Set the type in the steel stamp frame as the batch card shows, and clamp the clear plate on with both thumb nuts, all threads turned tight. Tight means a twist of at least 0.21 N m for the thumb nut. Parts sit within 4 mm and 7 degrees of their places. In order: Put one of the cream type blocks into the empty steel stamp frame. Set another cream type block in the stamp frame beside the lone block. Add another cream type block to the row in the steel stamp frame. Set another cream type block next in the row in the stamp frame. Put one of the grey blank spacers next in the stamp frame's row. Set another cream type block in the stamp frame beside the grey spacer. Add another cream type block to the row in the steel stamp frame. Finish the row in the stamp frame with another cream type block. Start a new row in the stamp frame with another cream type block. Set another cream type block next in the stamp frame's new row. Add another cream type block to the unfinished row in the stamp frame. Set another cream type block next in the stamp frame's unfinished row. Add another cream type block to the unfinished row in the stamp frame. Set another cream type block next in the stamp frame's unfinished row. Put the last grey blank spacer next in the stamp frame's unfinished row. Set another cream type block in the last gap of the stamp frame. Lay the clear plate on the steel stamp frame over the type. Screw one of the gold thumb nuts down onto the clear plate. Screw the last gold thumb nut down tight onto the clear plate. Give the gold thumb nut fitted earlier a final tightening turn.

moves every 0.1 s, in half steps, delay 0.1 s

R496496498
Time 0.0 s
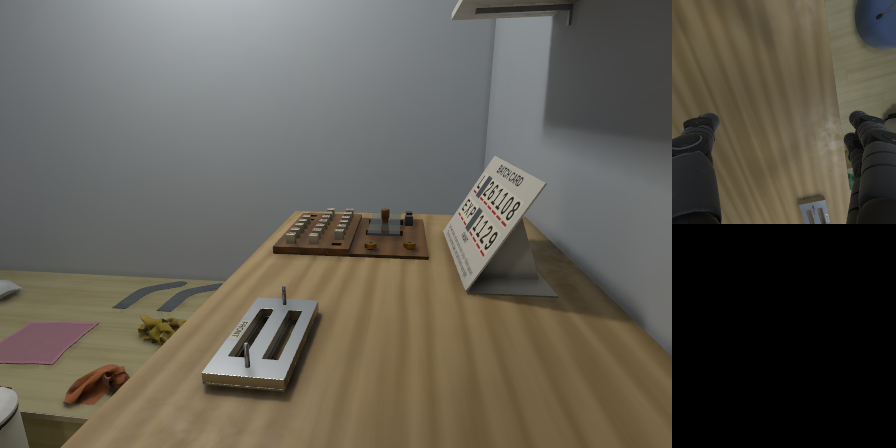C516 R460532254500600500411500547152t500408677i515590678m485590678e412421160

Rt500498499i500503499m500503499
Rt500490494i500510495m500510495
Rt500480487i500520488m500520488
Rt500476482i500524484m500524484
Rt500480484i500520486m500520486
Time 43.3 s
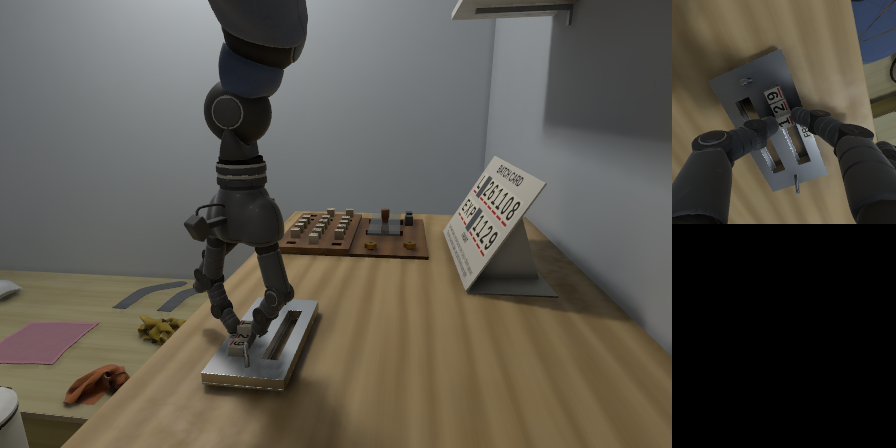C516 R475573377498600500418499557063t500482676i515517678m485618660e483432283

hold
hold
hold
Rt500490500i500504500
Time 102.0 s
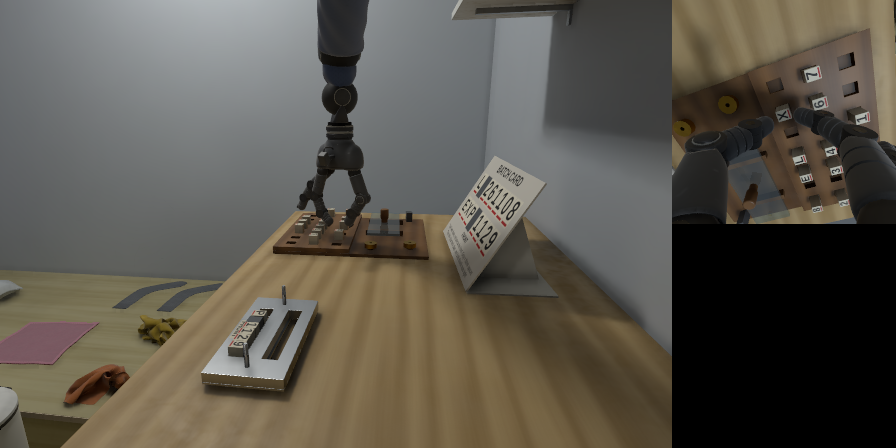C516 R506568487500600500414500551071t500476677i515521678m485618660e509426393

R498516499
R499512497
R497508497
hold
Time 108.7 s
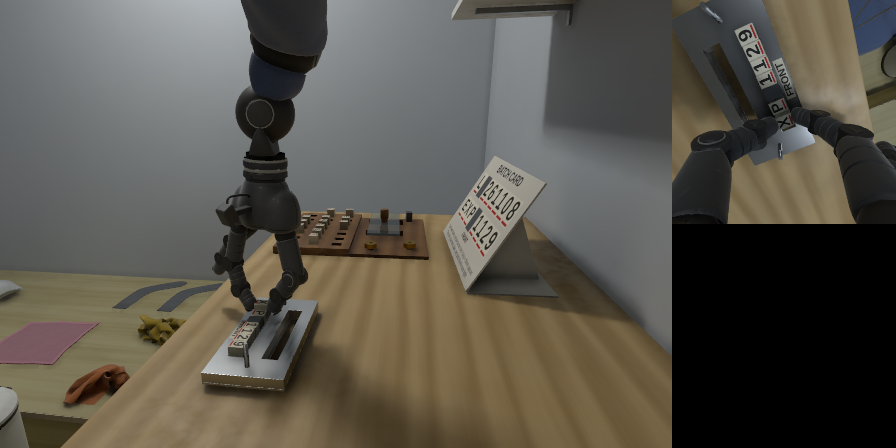C516 R478573393494600501418495557063t500482676i515517678m485618660e493434298

R497500497e502492501
R498502499e506488511
hold
hold
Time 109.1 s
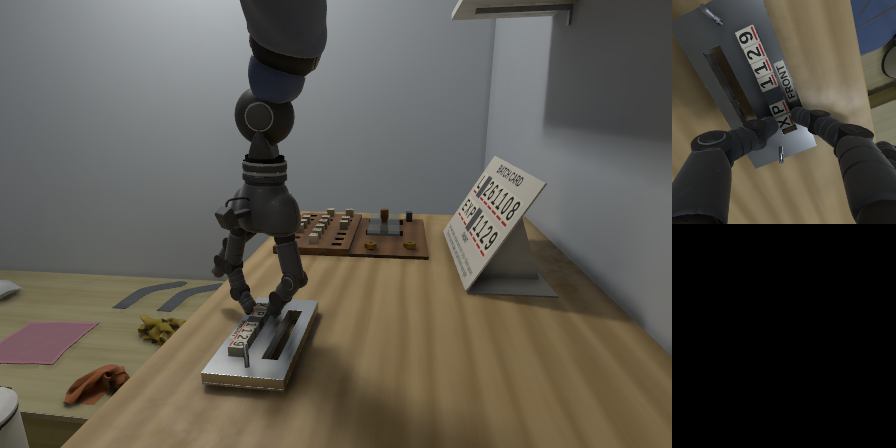C516 R478574393494600501418495557063t500482676i515517678m485618660e493433299

Rt500500501i500499500
hold
Rt500494501i500502500
Rt500491500i500503499
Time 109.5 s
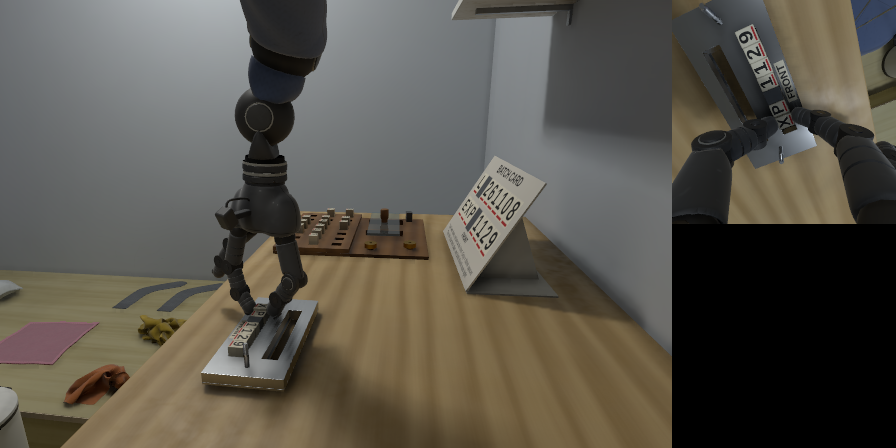C516 R478574393495600501418495557065t500481677i515518679m485618660e493433299

Rt500491499
Rt500492498
Rt500496498i500499500
Rt500502499
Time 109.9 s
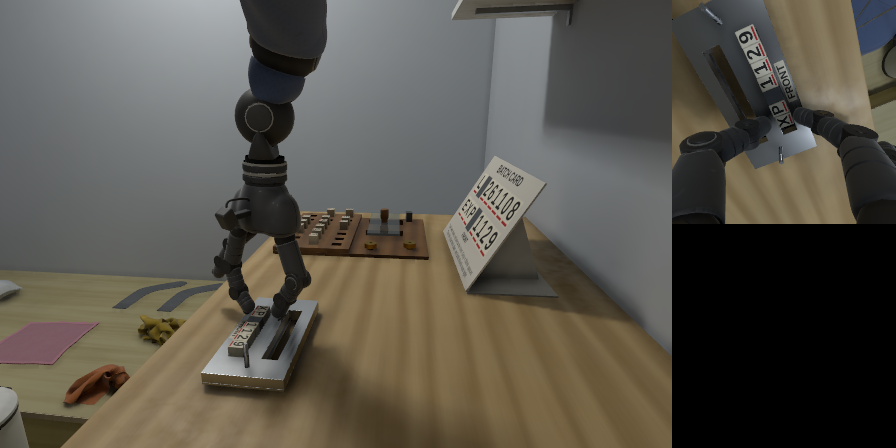C516 R478574393495600501418495557075t500472675i515520678m485618660e493433299

Rt500504501i500499500
Rt500504502
Ri500501500
Rt500502501
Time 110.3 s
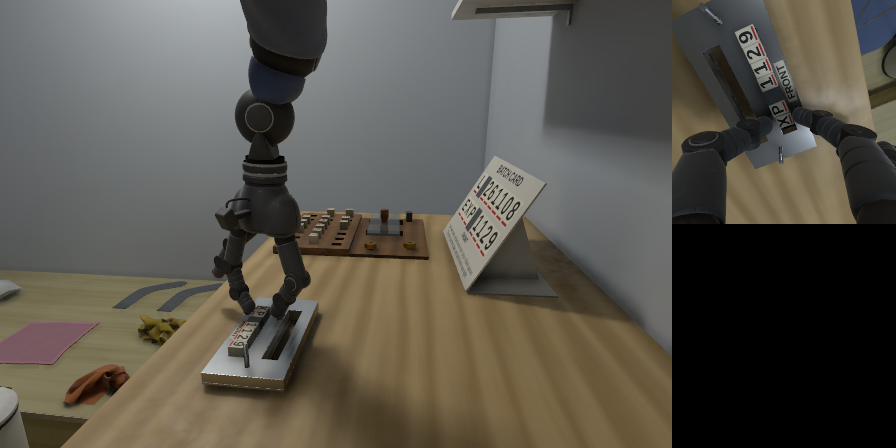C516 R478574393495600501418495557071t500475676i515519678m485618660e493433299

Rt500503501
hold
Rt500503500
R497492501
R497470503t500500499
R501450513t500498499
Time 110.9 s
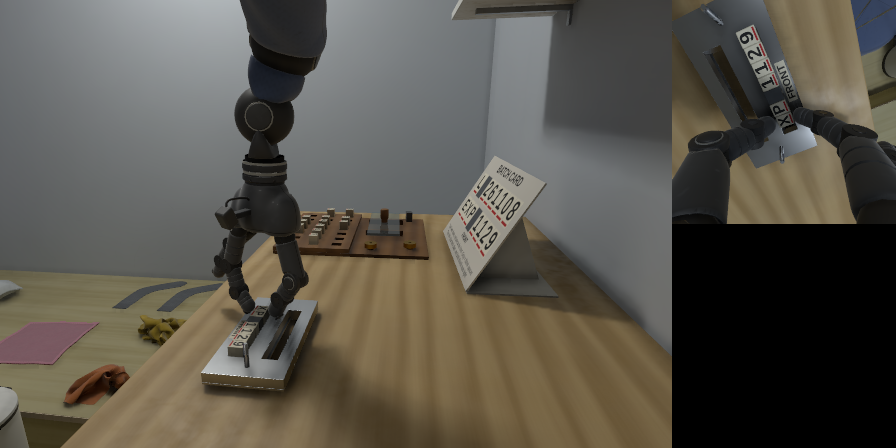C516 R478573393495600501418495557068t500479677i515520678m485618660e493432298

R511446548t500497500e513502527
R519458581e534504566
R527478604499498497500e548500599
R527494608e549496613
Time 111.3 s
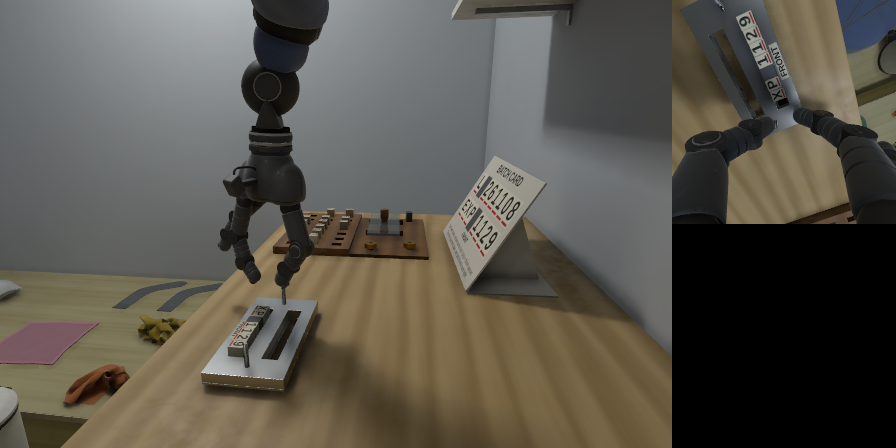C516 R481563405495600501418495556070t500476676i515520678m485618660e499432310

R527498610499498497500e545494618
R525496609
R524496607501498498500
R526496606
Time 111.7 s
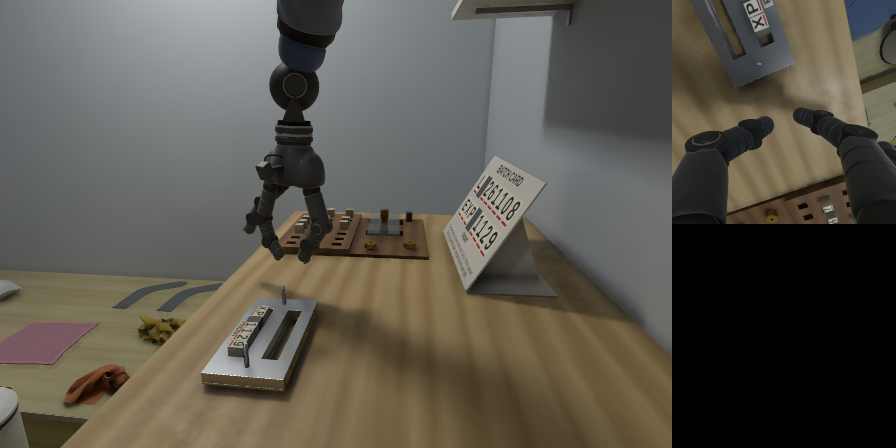C516 R487563428496600500417497556071t500476677i515520678m485618660e507430335

R527496604502498496500
R526496606
R526496606501498498500
R526496606501498498500e509490611
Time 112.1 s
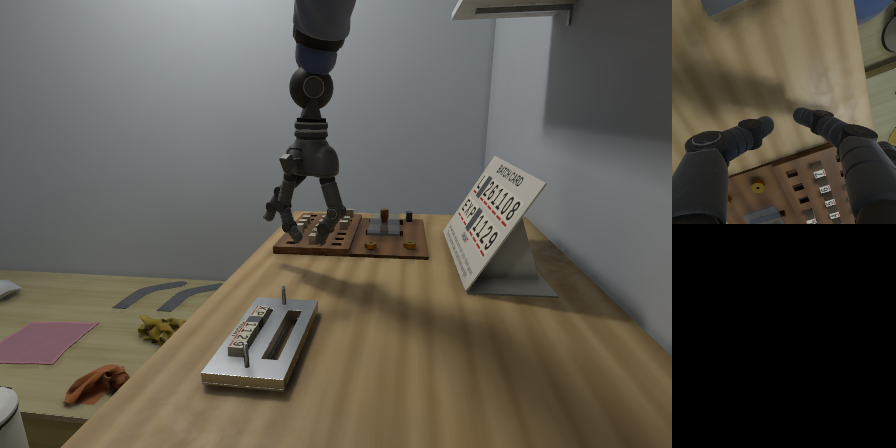C516 R493563451497600500416497554071t500476677i515520678m485618660e511428358

R526496606502498496500e502486607
R525494607502498496500e497488609
R524496605e491492607
R525496603501498498500e489496606
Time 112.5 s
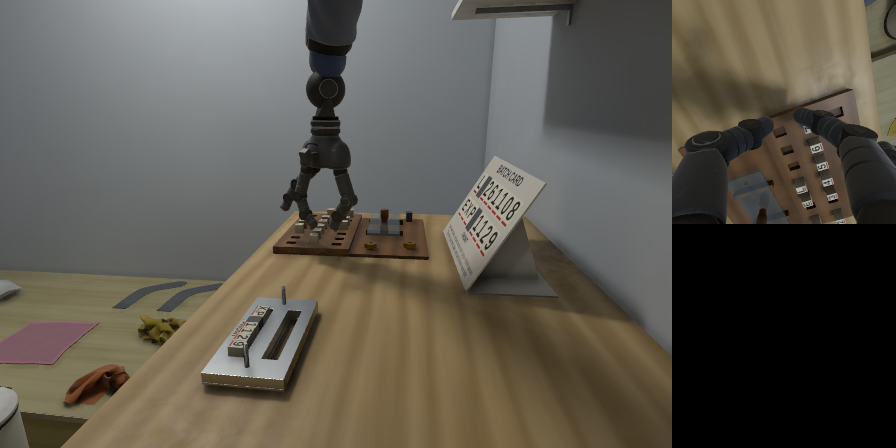C516 R499563474498600500415498553071t500476677i515520678m485618660e511425381

R527496604502498496500e485494606
R526496606502498496500
R525496607
R523498602501498498500
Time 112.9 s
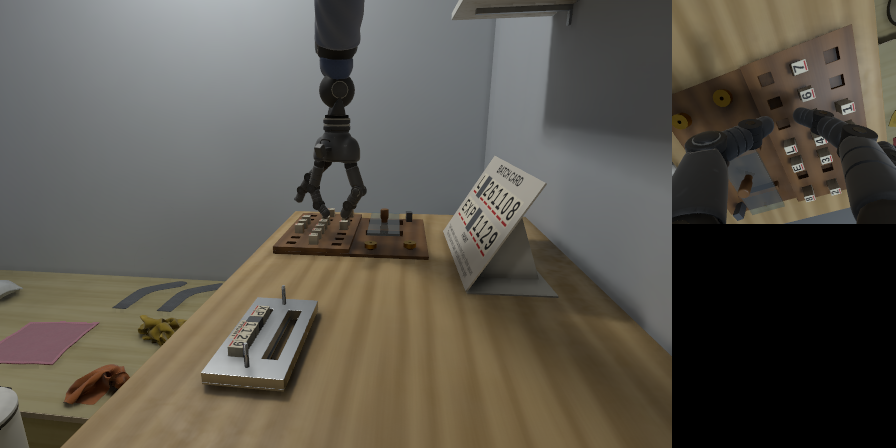C516 R506563496499600500415499552071t500476677i515520678m485618660e507424403

R523498593502498496500
R517504574e472508584
R511512548
R505516526
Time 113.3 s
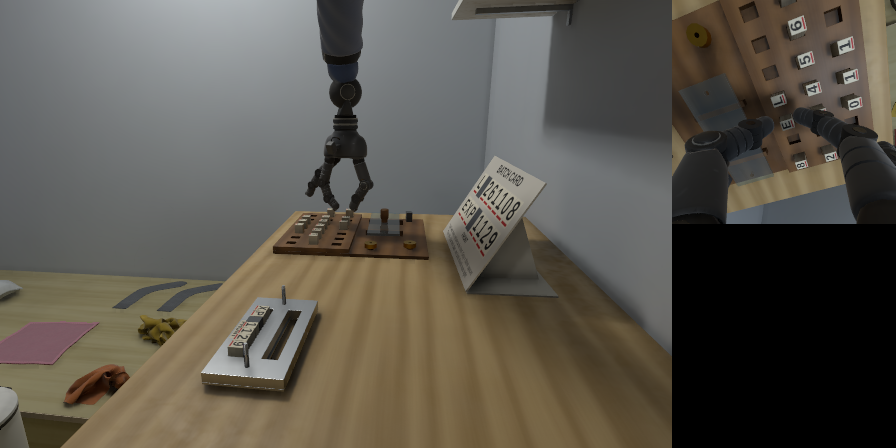C516 R511565515500600499414500551071t500476677i515520678m485618660e502425420

R501510507
hold
hold
hold
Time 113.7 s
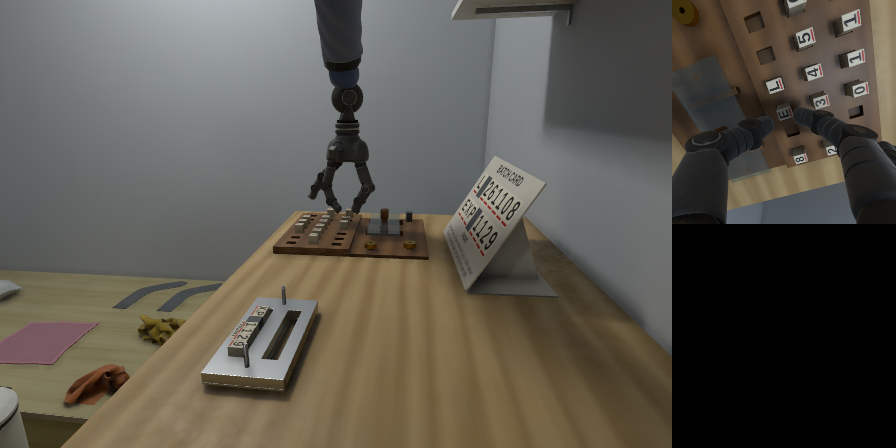C516 R511567517500600500414500551071t500476677i515520678m485618660e501426421

hold
hold
hold
R498496495
hold
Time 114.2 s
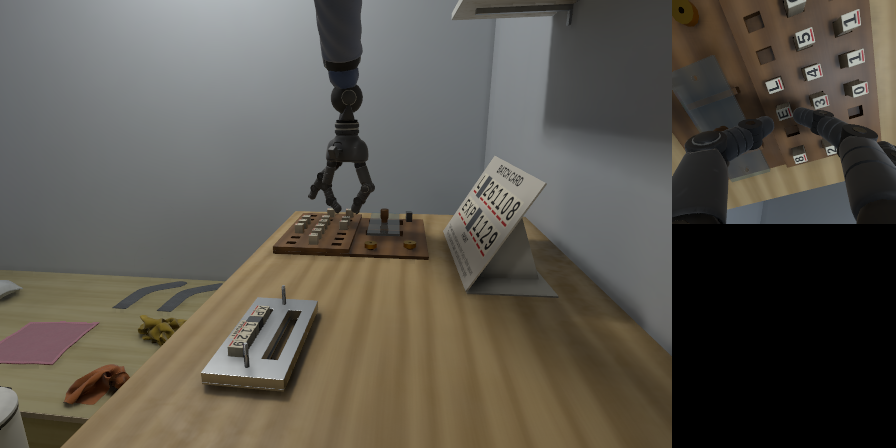C516 R511567517500600500414500551071t500476677i515520678m485618660e501426421

hold
hold
R496506498
R496516498
R496520498500498500500
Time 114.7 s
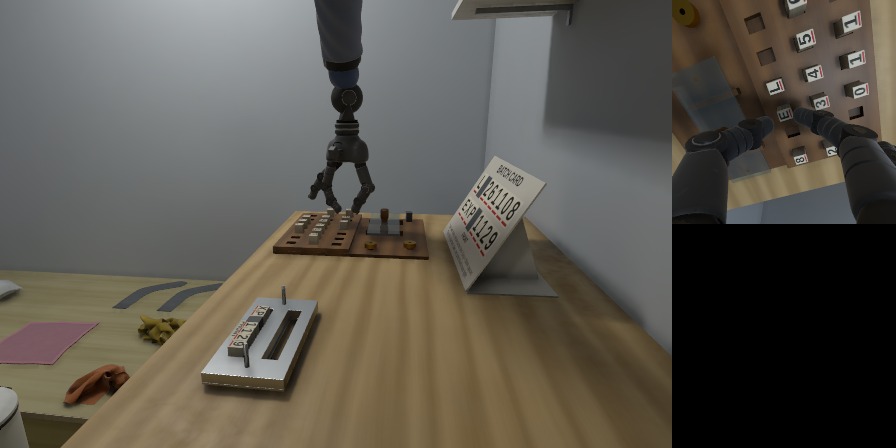C516 R511568516500600500414500551071t500476677i515520678m485618660e501428421

R496516498
R497512497
R499508497
hold
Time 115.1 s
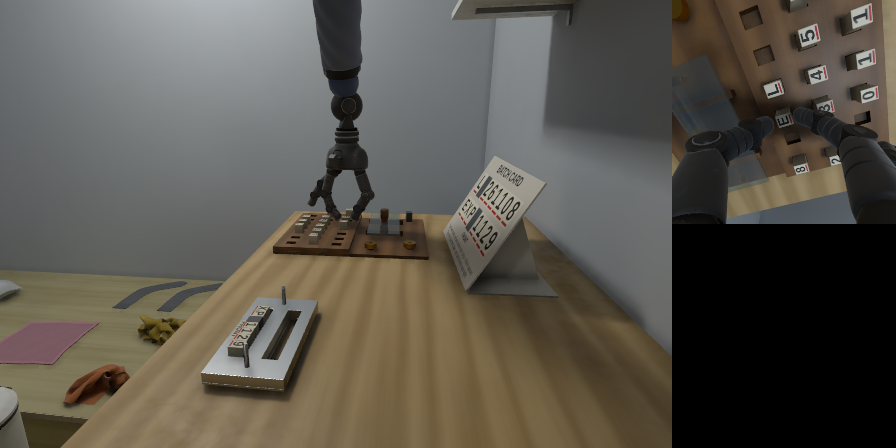C516 R511572516500600500414500551071t500476677i515520678m485618660e500429422

hold
R496496498
hold
Rt500506500i500496500
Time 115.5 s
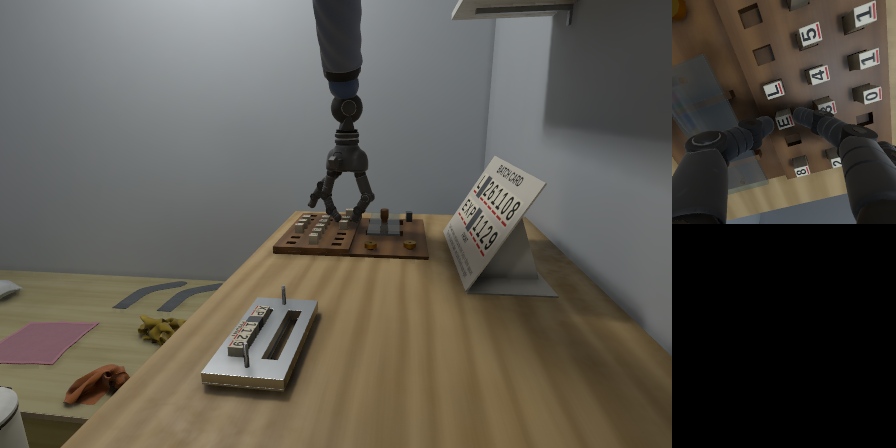C516 R511573516500600500414500551071t500476677i515520678m485618660e500429422

hold
Ri500497500
Rt500503500i500498500
Rt500503500i500497500
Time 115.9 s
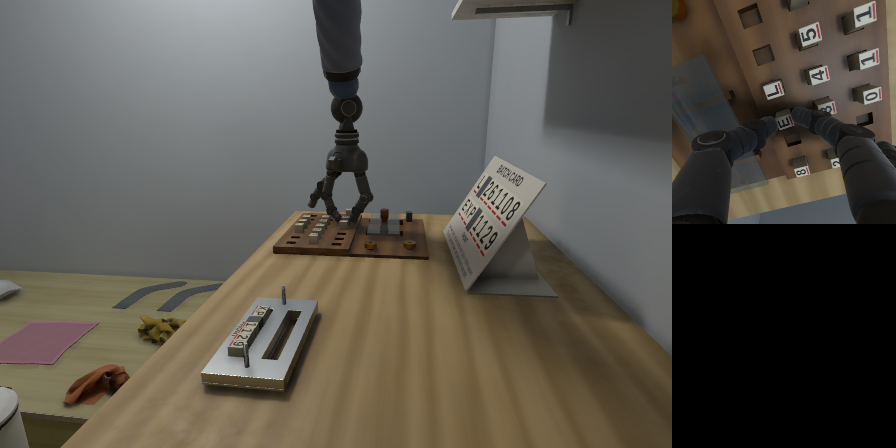C516 R511573516500600500414500551065t500481677i515518678m485618660e500429422

Rt500504499i500495499
Rt500505499i500494499
Rt500505498i500493498
Ri500492497
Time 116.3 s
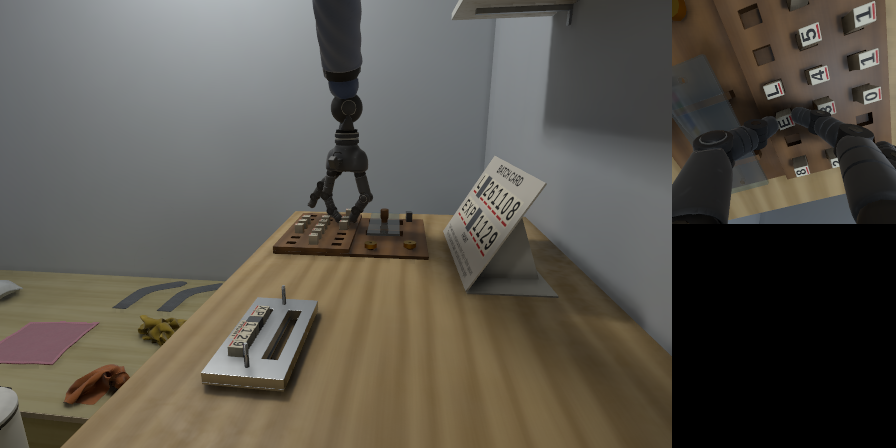C516 R511573516500600500414500551063t500482677i515518679m485618660e500429422

Rt500504497i500491496
hold
hold
hold
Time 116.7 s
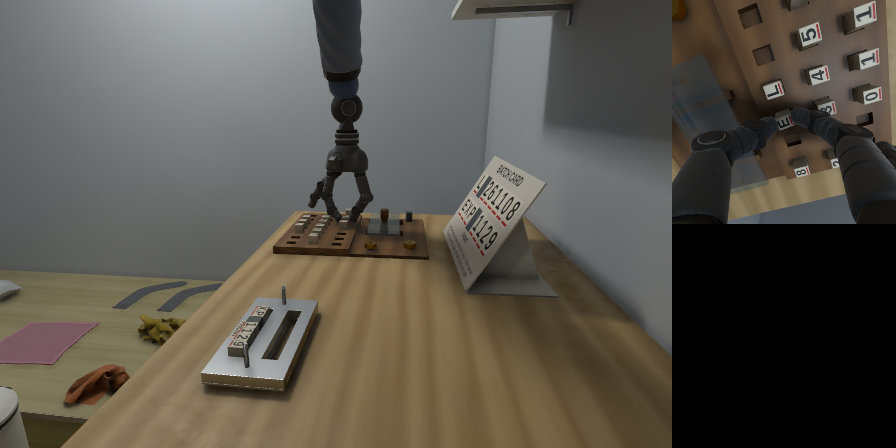C516 R511573516500600500414500551063t500481676i515516678m485618660e500429422

R498476499
R498456495
R492440477
R487438454
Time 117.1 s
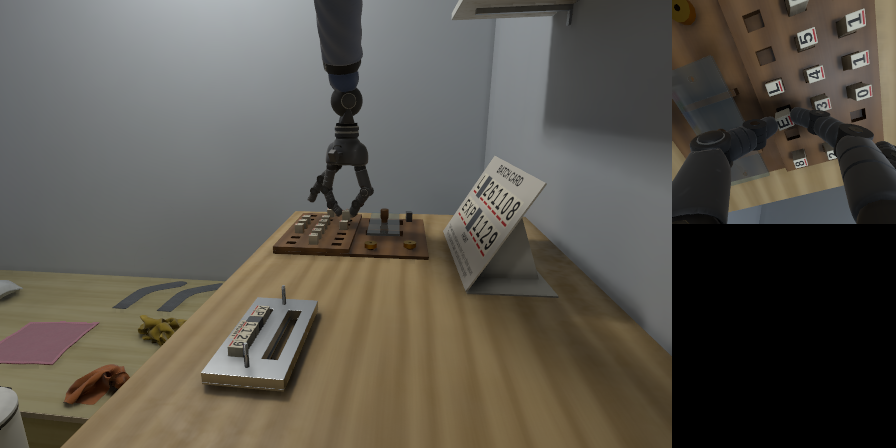C516 R511566515500600500414500551063t500481676i515516678m485618660e502426418

R478456426498502499500e523478438
R473480403497502501500e525488424
R469494390497502501500e525500411
R469498390497502501500e522508409
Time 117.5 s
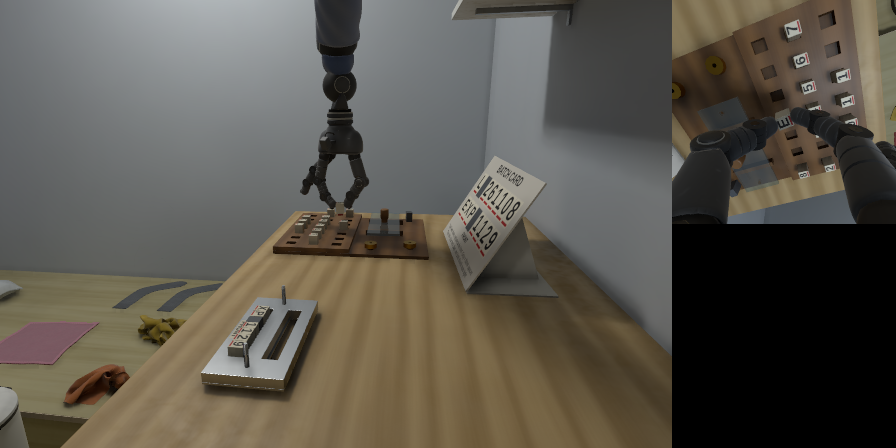C516 R506560496501600500414501552063t500481676i515516678m485618660e508423400

R467498390497502501500e518508408
R467496390497502501500e517506410
R467496390497502503500
R469498390495502502500
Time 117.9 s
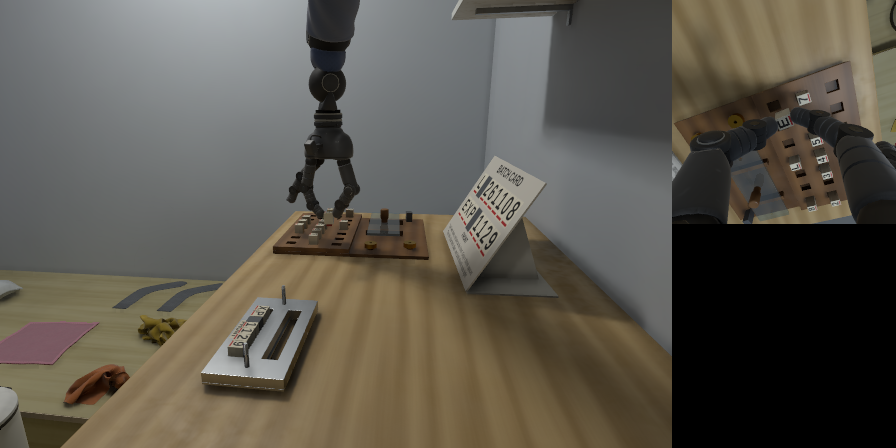C516 R499560473500600499415501553063t500481676i515516678m485618660e511424379

R470498388
R469496390497502501500
R468496388497502501500
R468498388497502501500
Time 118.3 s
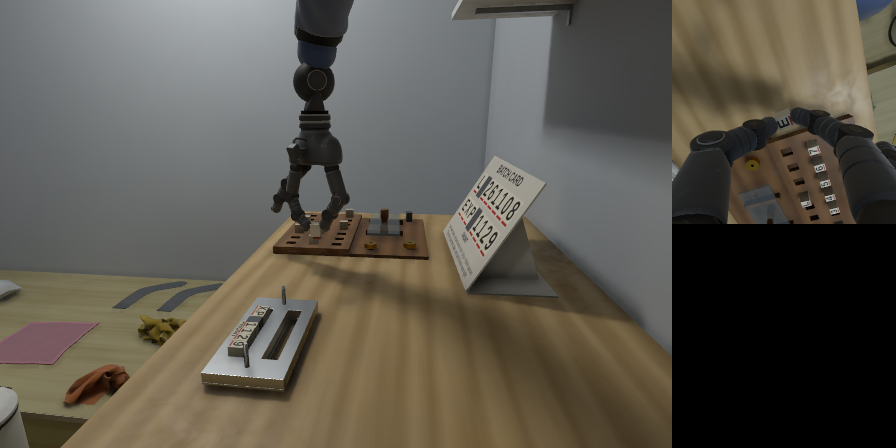C516 R493560450500600497416502554063t500481676i515516678m485618660e511427357

R469498390497502501500e488514402
R469498390497502501500e480518399
R469498390497502501500e478520396
R468496392497502501500e473518396
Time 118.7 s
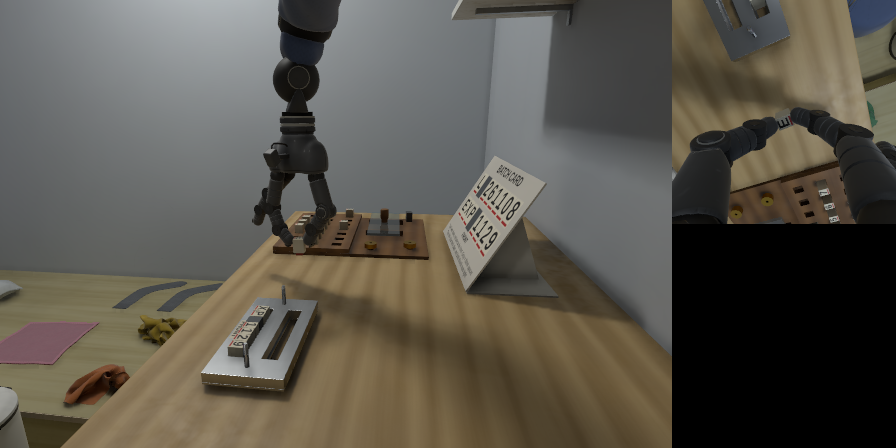C516 R487560427500600496417502555063t500481676i515516678m485618660e507430334

R468498388496502500500e469516397
R468498392
R471502402497502501500
R477508417
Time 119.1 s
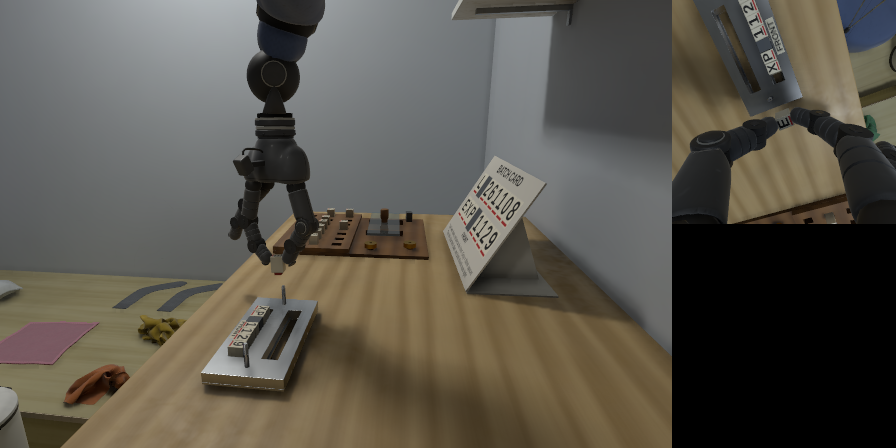C516 R480561405500600494417503556063t500481676i515516678m485618660e500432313

R484520448
R492528477e501482503
R497520497
hold
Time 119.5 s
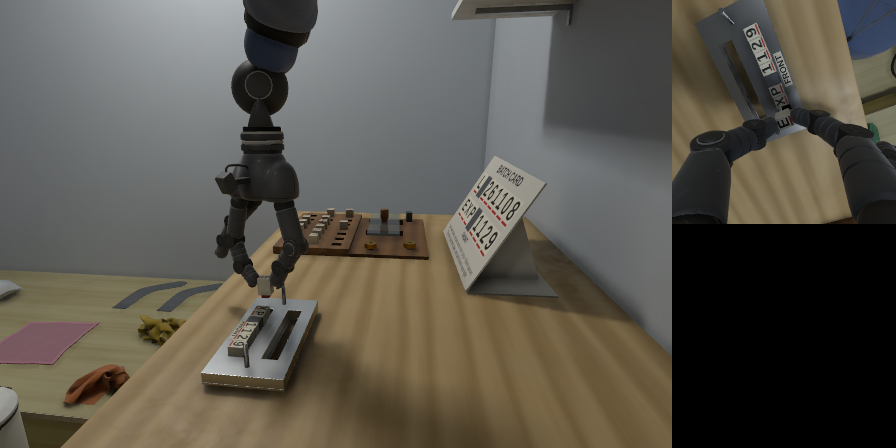C516 R478566397499600493417503556063t500481676i515516678m485618660e499430309

hold
hold
hold
R498502499501502503500
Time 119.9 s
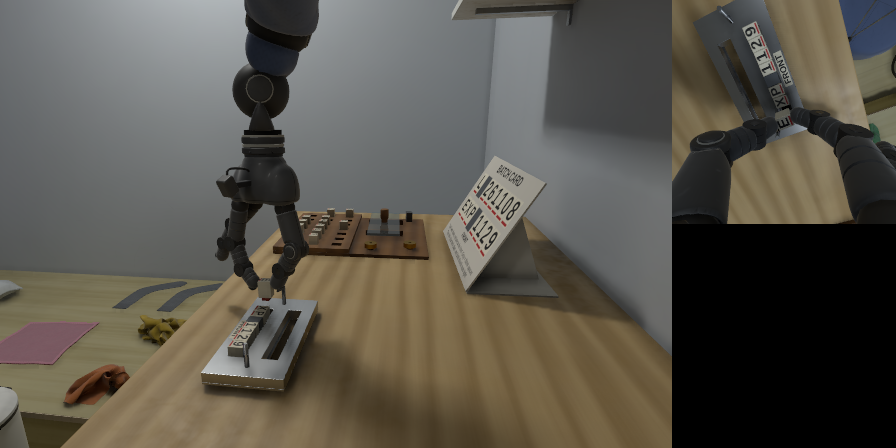C516 R478566398499600493417503556063t500481676i515516678m485618660e499430309

R497506501502502505500
R497508501502502505500
R496508498501500503500
R496508498
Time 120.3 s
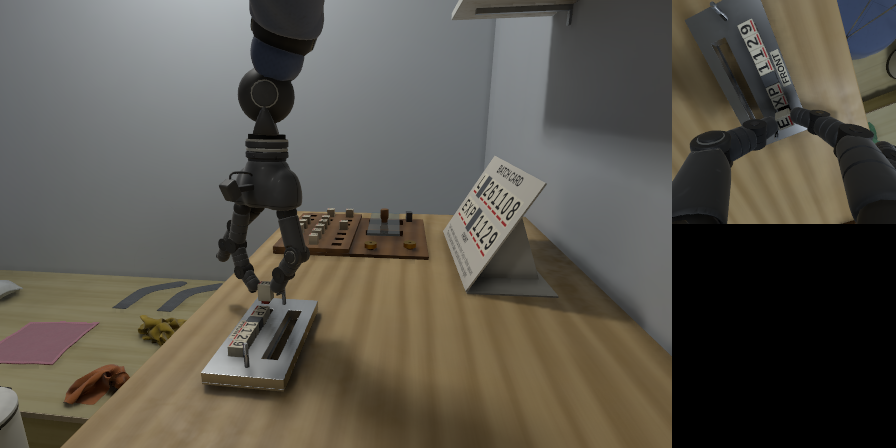C516 R478568398496600495418500557063t500481676i515516678m485618660e498430309

R496508498
R497506497
R498504495
R498502495
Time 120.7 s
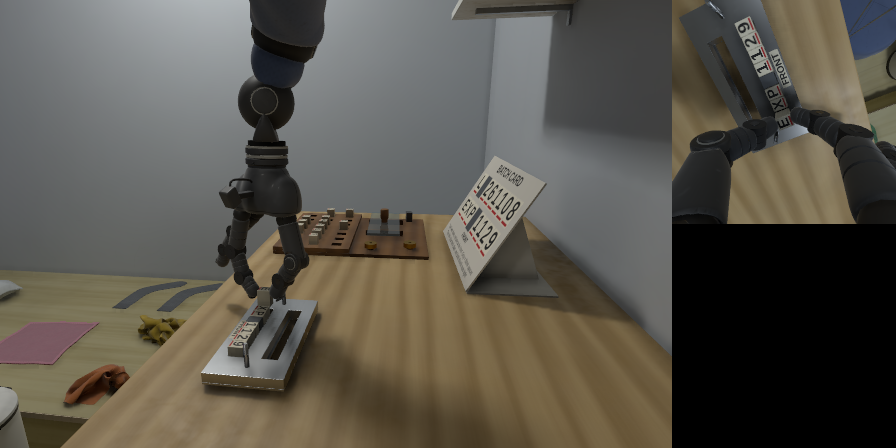C516 R478570397496600495418500557063t500481676i515516678m485618660e499430310

R498500495
R497500497
R496504498
R498506499
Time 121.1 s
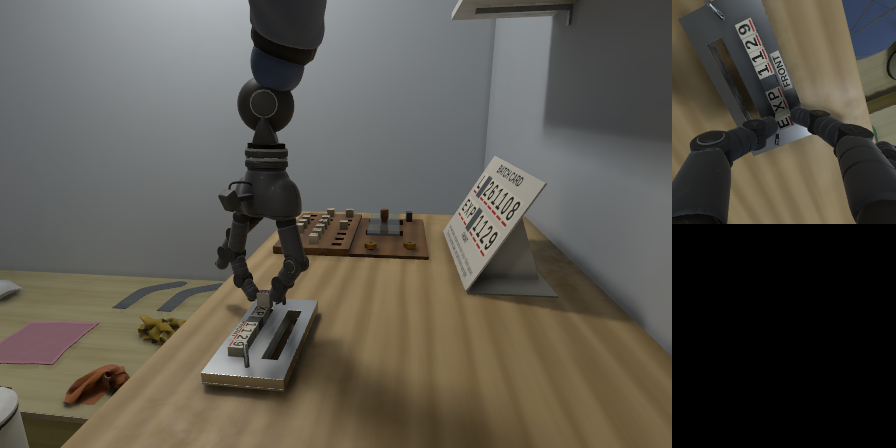C516 R478571397496600495418500557063t500481676i515516678m485618660e499430310

R498506499503500499500
R497506497504500500500
R497506497509500499500
R499504497510500497500e483508467
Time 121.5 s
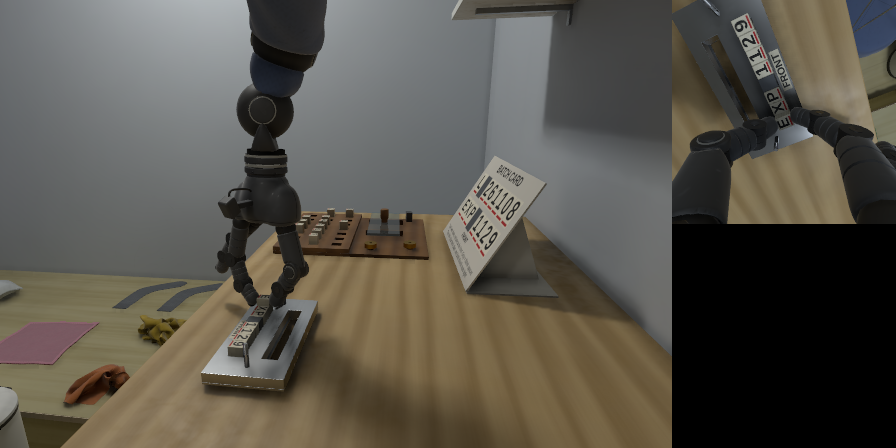C516 R478573397496600498418498557063t500481676i515516678m485618660e498430308

R497504497509500499500
R496502498504500500500
hold
hold
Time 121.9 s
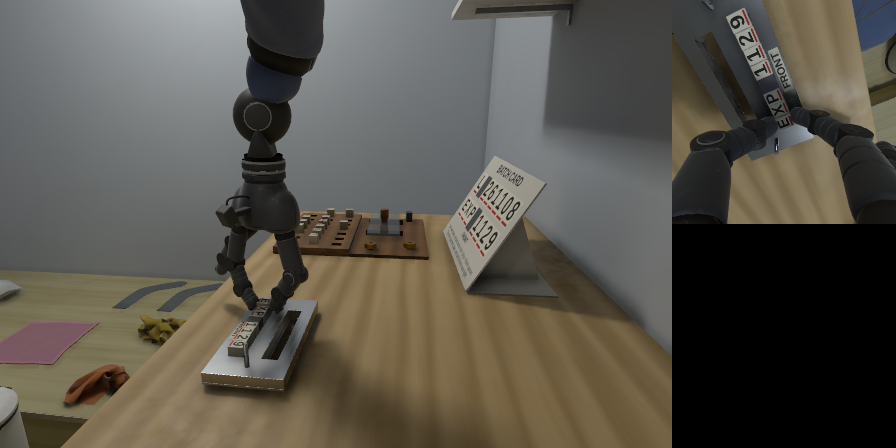C516 R478574397497600501418497557063t500481676i515516678m485618660e496431304

hold
hold
Rt500495500i500505500
Rt500491500i500508500
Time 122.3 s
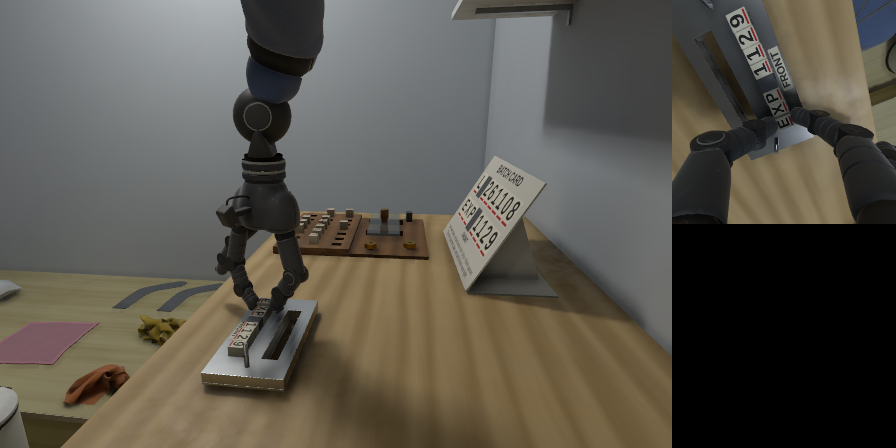C516 R478574397497600501418497557064t500481676i515517678m485618660e496431304

Rt500489500i500507499
Rt500494500i500505500
Rt500501500i500499500
Rt500504501
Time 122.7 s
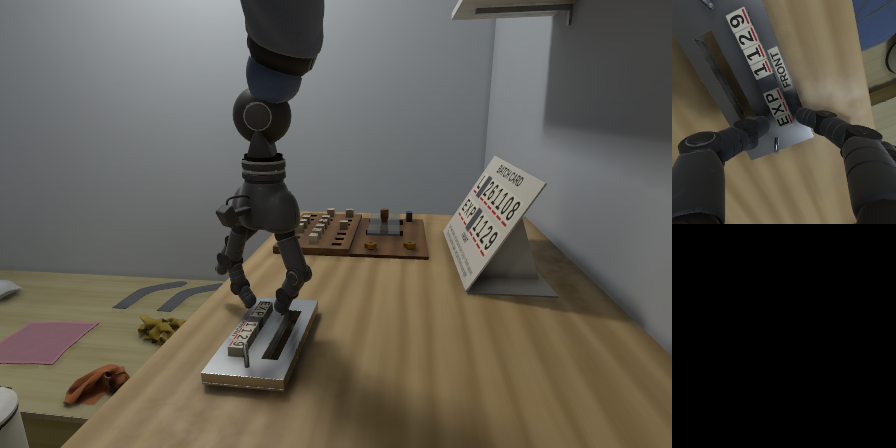C516 R478574397497600501418497557076t500472676i515523678m485618660e496431304

hold
hold
Rt500501500
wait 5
R497498501
hold
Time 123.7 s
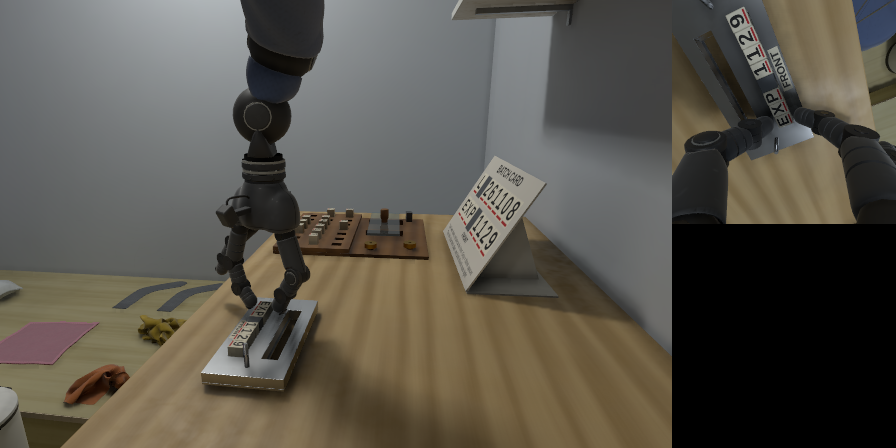C516 R478574397497600501418497557072t500476677i515521678m485618660e496431304

R498498499
hold
R498494499
R499472502
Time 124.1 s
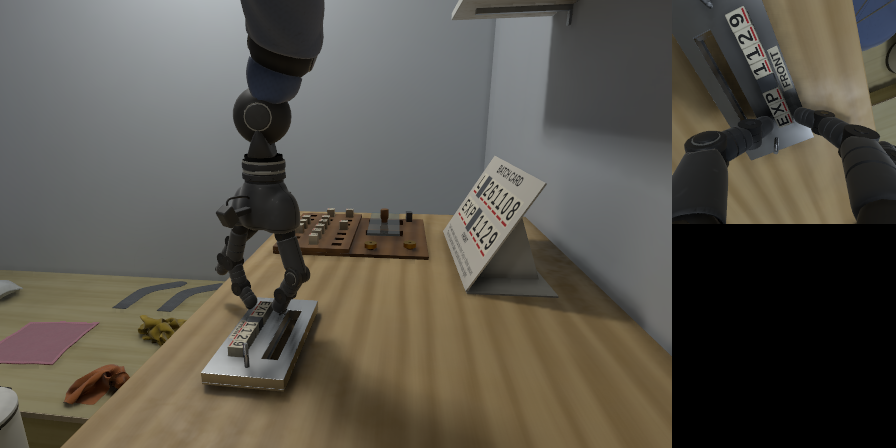C516 R478573397497600501418497557072t500476677i515521678m485618660e496431304

R501450509
R507446542e508500516
R517458580e530506564
R524478605498498499500e545502596
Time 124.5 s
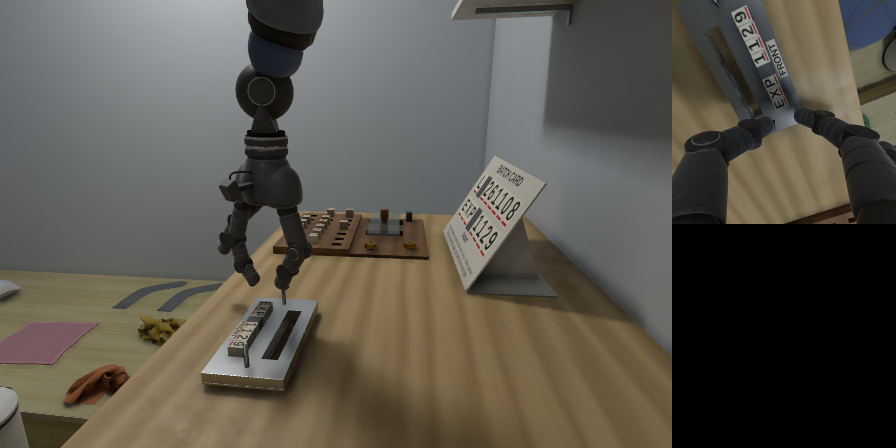C516 R480564405497600502418497557072t500476677i515521678m485618660e498430308

R526492612e546500616
R527496615499498497500e541498616
R526498612501498498500
R525496609501498498500
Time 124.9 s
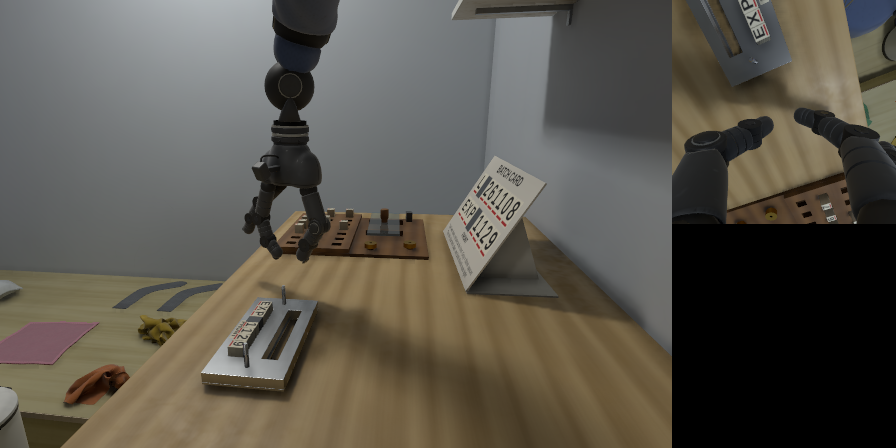C516 R486563429497600501417497556072t500476677i515521678m485618660e507430332

R525496607
R525496607501498498500
R525496609
R525496609501498498500
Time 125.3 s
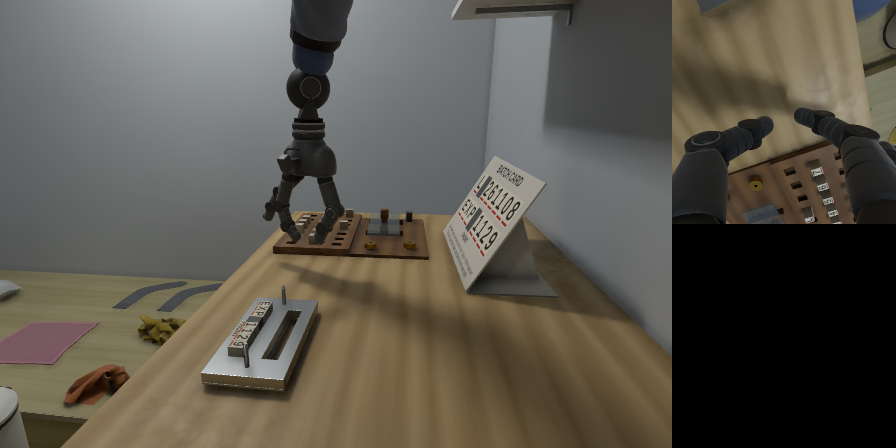C516 R492563452498600501416498555072t500476677i515521678m485618660e511428356

R527496610501498498500e504490612
R527496610e499488614
R525494609501498498500e492490609
R524496607e489498608
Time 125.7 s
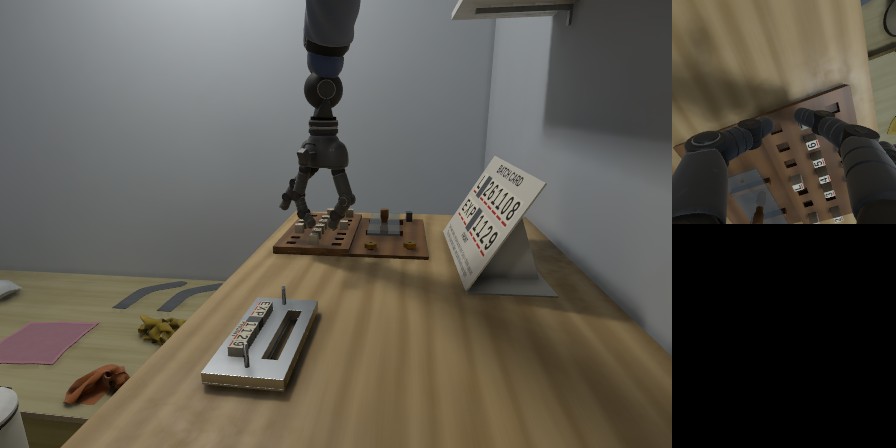C516 R499563476498600500416498554072t500476677i515521678m485618660e511426380

R525496607501498498500e485498611
R525496607e480498608
R525496607502498496500
R525496607
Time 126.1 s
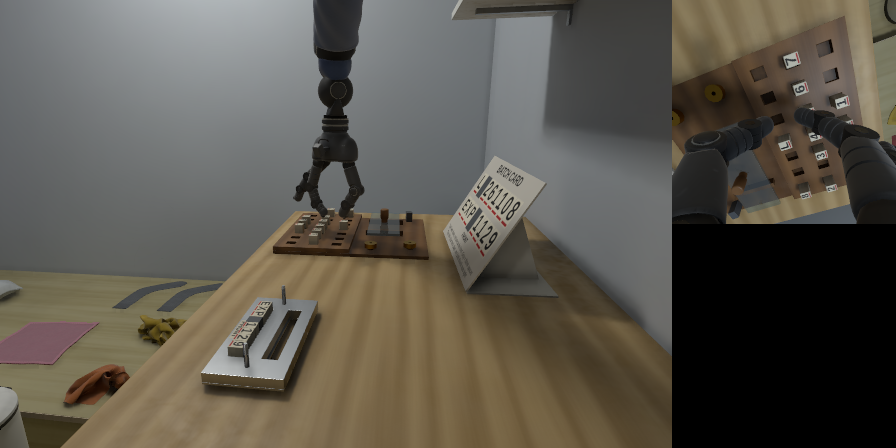C516 R505563499498600500415499553072t500476677i515521678m485618660e507425403

R525496607
R525496609501498498500e457510612
R524496607e451512614
R523498598e449516604
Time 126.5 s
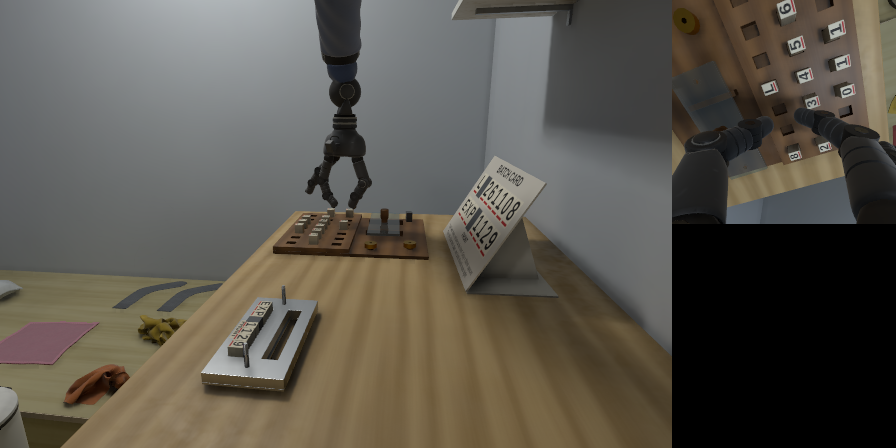C516 R511563523499600499414499552072t500476677i515521678m485618660e499427426

R519502581502498496500e452520591
R514510555
R506516533
R503512510
